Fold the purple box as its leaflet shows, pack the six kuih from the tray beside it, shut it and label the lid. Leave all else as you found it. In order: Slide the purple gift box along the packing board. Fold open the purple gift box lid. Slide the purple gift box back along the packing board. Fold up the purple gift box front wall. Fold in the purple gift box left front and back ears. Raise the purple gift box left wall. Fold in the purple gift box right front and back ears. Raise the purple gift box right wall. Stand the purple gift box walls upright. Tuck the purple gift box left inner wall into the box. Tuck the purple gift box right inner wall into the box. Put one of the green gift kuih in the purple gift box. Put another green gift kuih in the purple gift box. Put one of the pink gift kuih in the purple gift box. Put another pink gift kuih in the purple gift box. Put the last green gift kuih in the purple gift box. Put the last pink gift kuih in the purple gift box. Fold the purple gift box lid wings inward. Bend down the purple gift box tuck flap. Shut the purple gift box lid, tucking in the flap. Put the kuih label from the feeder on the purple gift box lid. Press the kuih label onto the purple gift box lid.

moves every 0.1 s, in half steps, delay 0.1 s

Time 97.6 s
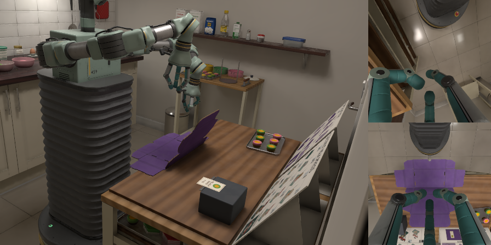C522 R494586562488599507588507547012t500486647i512508646m488507647e438545530 L512642657490599507409488541009t500500647i516491608m484491608e500566719

R503632495t500503499i497498499m504498498e510618485 L454512415506542457500
R502640493t500508496i490494495m510494494e510620491 L452514408499546454500
R505640494t500501500i499499500m501500500 L452516408489550455500
R505640496m498501502 L454520409480550460500
R507638496t500498502 L468526405470548463500
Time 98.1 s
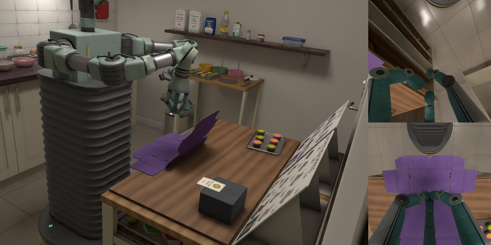C522 R495613561488599507588507547002t500491646i508504645m493504645e439565528 L505645640521598504426513566009t500500647i516491608m484491608e507568705

R509636495i501501501e500612523 L481534399464546469500
R510622491t500499500e497602526 L483546401459544473500
R510598491e498586530 L476550411454542478500
R504558493e500552521 L460552428447540482500
R499524498e501522512 L444548446442536486500
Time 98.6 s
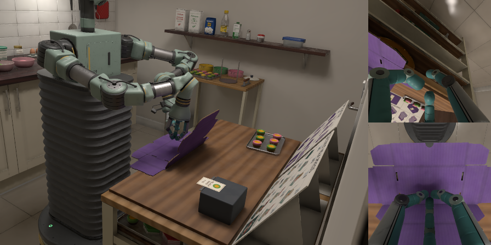C522 R498641560488599507588507547005t500489647i510506647m491505647e438590532 L499655617537585463460551576009t500500647i516491608m484491608e507587700

L426540461441532490500
R496496501 L412530463442528494500
L400522444460520497500
L397518414e483598422
L412498380e502590360
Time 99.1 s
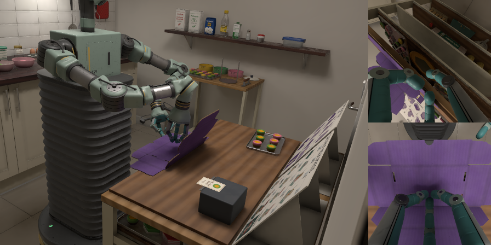C522 R498641560488599507588507547006t500489647i510506647m491505647e438590532 L480662605530565430475576560009t500500647i516491608m484491608e498607704

L437480371e509566345
L466476406e506534388
L484484453e504512444
Le502500487
hold
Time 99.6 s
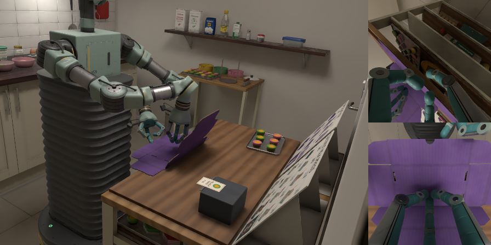C522 R498642559488599507588507547006t500489647i510506647m491505647e438590532 L472659587530565430475576559009t500500647i516491608m484491608e498616682

hold
hold
hold
R498498499
R498496499
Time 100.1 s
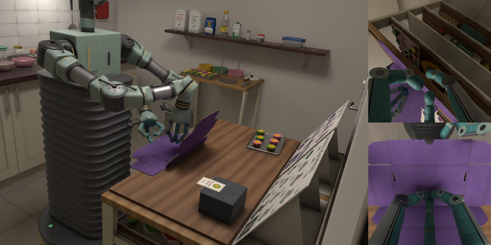C522 R498642560488599507588507547006t500489647i510506647m491505647e438590532 L472659587530565430475576559009t500500647i516491608m484491608e498616683

L498498501
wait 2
R498498499 L498498499
hold
R498516501 L507496494
R496546501500498500500 L520494484
R496566499 L529494479
R496558499 L527494479
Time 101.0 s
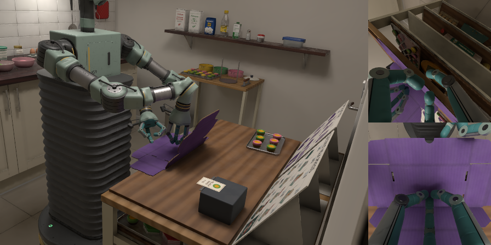C522 R498646560488599507588507547006t500489647i510506647m491505647e438594534 L474659586530565430475576559009t500500647i516491608m484491608e499614682

R496538499 L519494486
R496522501 L507490494e508486493
R494520502m498502501 L499482498e508486493
L498472501e510484493
L499466498e510484493
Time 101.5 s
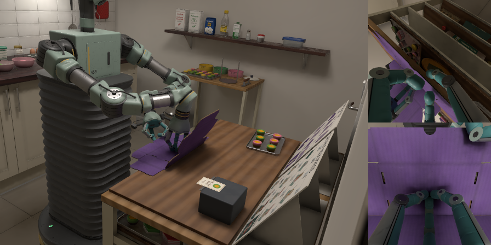C522 R498652559489599507588506547004t500489646i510505646m492504645e438597535 L477657583530564430475576559009t500500647i516491608m484491608e501611681

Rt500501500m497503502 L501462498e510482493
Rm498502502 L503458497t500498499e512478492
Rt500504499i495498498m503499499 L505456494t500496498e514476492
Rt500507497i491495496m507497497 L510460493t500494497e514472492
Ri491495495m507497496 L517462489t500492496e514470492
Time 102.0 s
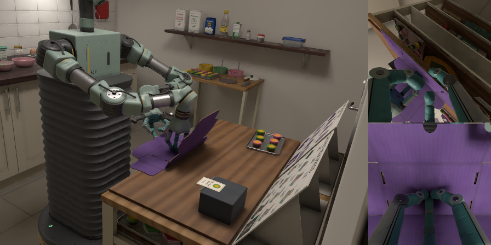C522 R498652559489599507588507547004t500489646i509505646m492504645e438597535 L478650583529565430475576560013t500506650i516491608m484491608e503608680

L523468485t500491495e514470492
Ri495497497m505498497 L528474481t500490495e512472492
L532482480t500489494e512476497
Rt500506498i493497496m506497497 L535488477t500489494e509478495
L535494477t500489494e508480493
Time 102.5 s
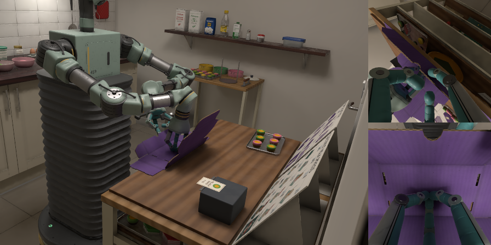C522 R498652559488599506588507547000t500491645i506503644m494503644e438597535 L483644580529565430475576560011t500503648i516491608m484491608e506602678

L535498477t500490495e508482493
R495516504 L537502477e506486492
Rt500505498 L537506477e504490493
Ri494497497 L533510478t500495497e502496493
L530516481499498498500e500500494
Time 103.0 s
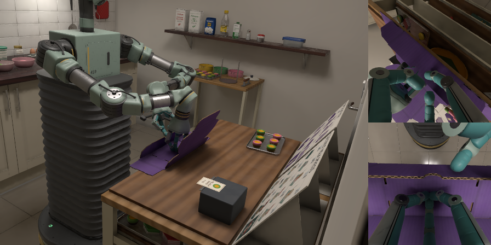C522 R498652559488599506588507547000t500492645i506503644m494503644e438597535 L489644576529565430475576560012t500495644i516491608m484491608e507599677

Rt500504498 L523516487
Lt500499500
Lt500501501
Rt500505498i493496496 L504502499500500500500t500501501
Rt500506498i492496496m508496496 Lt500502501
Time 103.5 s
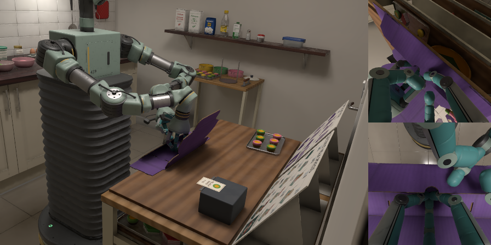C522 R498652559489599507588507547000t500491644i506503644m494503644e438597535 L493646573530564429475577559013t500494644i516491608m484491608e507599676

Rt500507497i492496495 Lt500503501
Lt500503502
Lt500505503
Rt500506498i492496496 Lt500506503
Lt500506503
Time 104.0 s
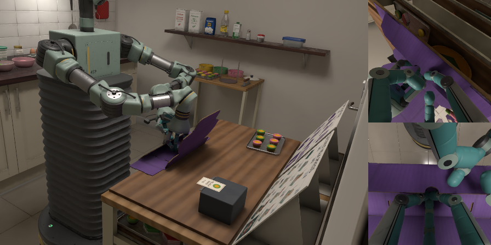C522 R498652559489599506588507547000t500492644i506503644m494503644e438597535 L493646573530564429475577559012t500496645i516491608m484491608e507599677

Rm507497496 Lt500507503
Ri493496496 Lt500507504
Rt500505498i494497496m506497497 Lt500507504
Rt500504498i494497497m505497497 Lt500507504
Ri495497497m505498497 Lt500508504
Lt500508505
Rt500505498i493496496m507497496 Lt500509505
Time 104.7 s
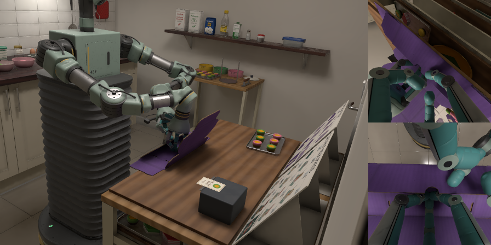C522 R498652559489599507588507547000t500492644i506503644m494503644e438597535 L494646573530563429475577558010t500498645i516491608m484491608e507599677

Rt500507497i491495495m509496495
Rt500508497i490494494m510495495 Lt500509505
Lt500510505
Rm510495494
Rt500507497i491495495m509495495 Lt500510505
Rt500506497i492495495m508496495
Ri493496496m507496496 Lt500511505
Rt500505498m506497496
Lt500511506
Rm507497496 L496506507t500511506
Rt500506498i492496496m508496496 L484498517502502501500
Ri492495495 L472492525502504501500t500511505
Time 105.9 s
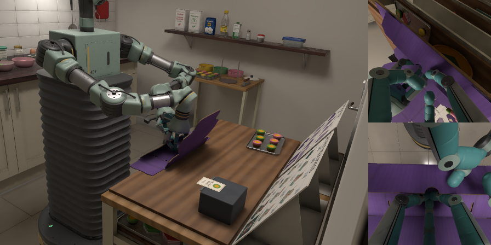C522 R498652559488599507588507547000t500492644i506503644m494503644e438597535 L493645573530563429475577558009t500500647i516491608m484491608e507599677

Rt500506497 L463492530t500509504
Ri492496495 L458496529
Rt500506498i492496496 L458502529
R495510504 L465500537500502506500t500496498
R495498504t500507497i491496495m509496495 L480498558499506519500t500491496e499476569
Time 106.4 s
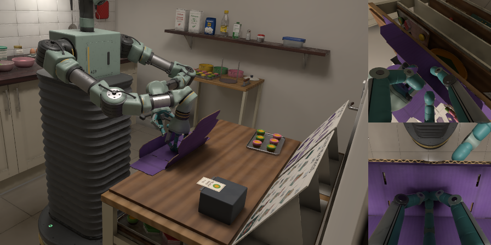C522 R498652559488599507588507547000t500492644i506503644m494502644e438597535 L486644579528564429476577559016t500511652i516491608m484491608e507600680

R494488502502496499500m508496495 L503488587498512536500t500491495e494446627
R493478498501490498500t500505498i493496496m507497496 L526472611498516549500t500494497e480418673
R490474493499484496500t500497502i504502502m496503502 L540460607496518549500t500497498e469410665
R489478491498482494500m496503503 L545460576495514539500
R488490489498482494500 L545472541494510531500
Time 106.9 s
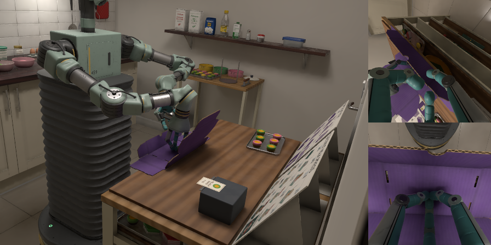C522 R498649559489599506585506553001t500490646i508504645m493504645e436595533 L488641599503568427461568562009t500500647i516491608m484491608e503586711

R492498488500484494500 L546484522497508524500
R494500485499484496500 L549486519499508523500
R495498489499484496500 L550488521498508521500
R491496492499482496500 L555488515499508523500e501492502
R491496490498482494500 L556492506499508523500e502522491
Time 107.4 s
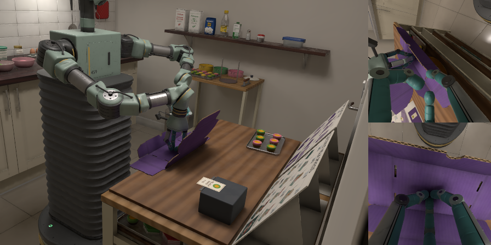C522 R497649556492600504578504563005t500489646i510505646m490505647e434597530 L499637605486565426453562563009t500500647i516491608m484491608e502576715

R490498488498480494500 L557492496498510528500e506540477
R490498486498480494500 L558494491496510528500e511542466
R490500486498478494500 L559498481496510530500e516550447
R489498484498476492500 L558506458496512535500e523562416
R489498483498472492500 L560512434497514538500e527574379
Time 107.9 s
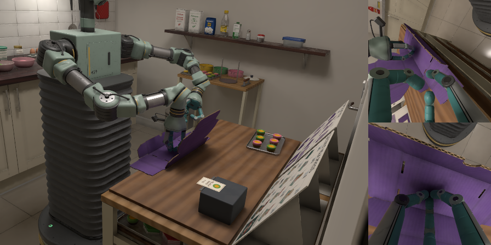C522 R495649554495600502568502573005t500489646i510505646m490505647e432598528 L511636604470560426446553565009t500500647i516491608m484491608e503583711

R489502483498474492500 L549514433496512537500e523568374
R490512486499480496500 L529510456e514546413
R494520493499488496500 L509504483
R494526500 L498498499500500500500
R494524502 L497496503
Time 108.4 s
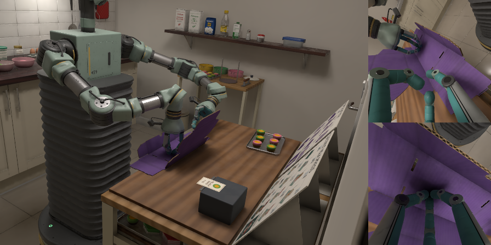C522 R494651550500600500555500584005t500489646i510505646m491505646e428602526 L520639593452550428441542569009t500500647i516491608m484491608e507594692

R494522502 L496496501500500500500
hold
hold
Ri500501501 L501500498
hold
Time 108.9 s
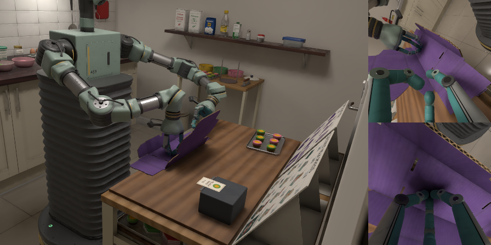C522 R494651550501600499554500584005t500489646i509505646m491505646e428603526 L520638594452550428441542569009t500500647i516491608m484491608e507594692

Rt500499501
Lt500504502i501499504m498499504
Lt500530508i512493521m487493521
Lt500570503i543475533m457475534
Rt500499502i500501502m499501501 Lt500591485i569461519m432460519
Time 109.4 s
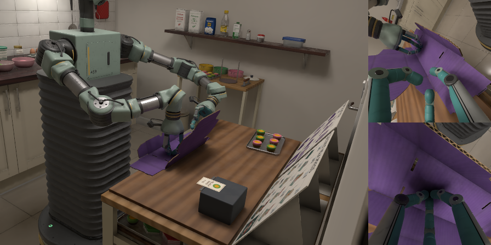C522 R494651550501600499554500584005t500489646i509505646m491505646e428603527 L520639594452550428441542569031t500518653i522487623m477487622e507594691

Lt500573475i563464500m438464500
hold
Lt500517487i517490489m483490489
Ri501502501m500501501
Li503498497m496498497
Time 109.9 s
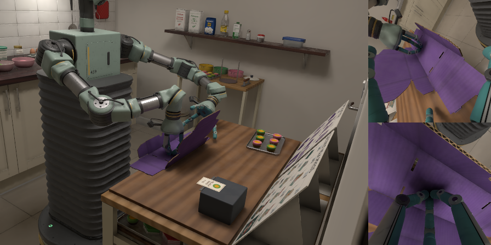C522 R494651550501600499554500584005t500490647i509505647m490505647e428603527 L520639594452550428441542569142t500608628i595445630m407446630e507594691

Rt500498501
L489500483
L469504451e495530470
L457506433e493542461
R494524500t500498501 L466504448e493536469
hold
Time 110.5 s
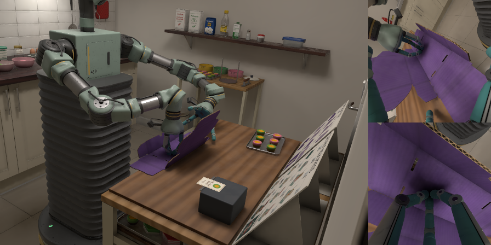C522 R494651550501600499554500584005t500489647i509505647m491505647e428603527 L515639586452550428441542569142t500609627i595445629m405445629e506599687

hold
Ri501503501
hold
Rm499502501 Lt500493506i492504505m508504505
Ri501503502 L500500500t500488510i488507509m512507509
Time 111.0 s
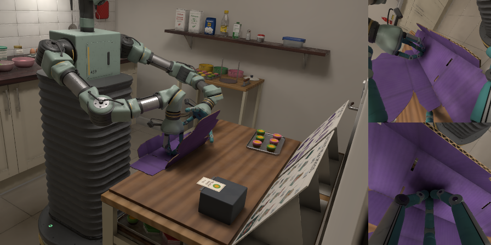C522 R494651550501600499554500584005t500489646i509505646m491505647e428603527 L514639585452550428441542569142t500609627i595445629m405445629e506600687

L500502500t500489509i489507508m511507508
L501502502t500487509i490506508m510506508
Rt500497502 L501502502t500488508i489506508m511506508
Ri502504502 L501502502t500489507i490506508m500500499
L500504500t500504497i490506506
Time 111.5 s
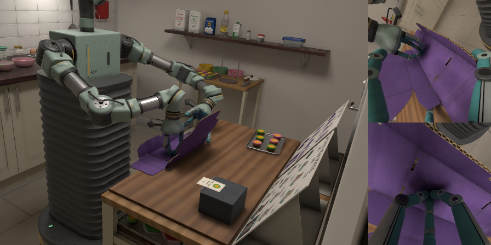C522 R494651550501600500554500584005t500489646i509505646m490505647e428603527 L515640585452550428441542568142t500591641i580454641m419453640e506600687

Rm499502501 L500504500i489506504
L500504500i489506502
L501504504499500498500t500502499i489506501m497499499
L501504504i490506500m497499499
L503504503i491505499m498499499
